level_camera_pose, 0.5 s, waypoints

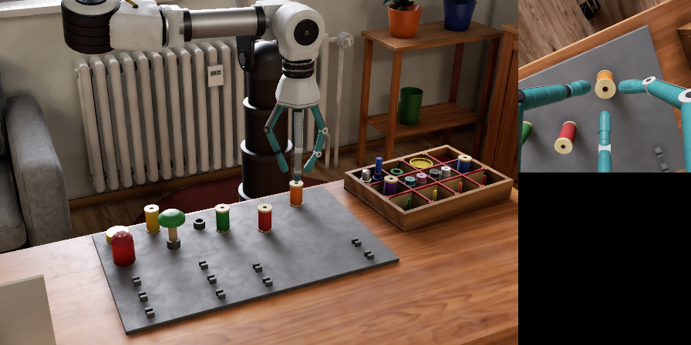R 71 606 1167, 0 100 0, 87 0 -50, 37, tips 0 -25 199, 21 13 199, -22 13 200. Base. Camera 1534, 0 46 89, 100 1 0
R518651542500600500587500450037t500500500i500500500m500500500 B500500500

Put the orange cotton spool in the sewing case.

R518661542500600500587500450037
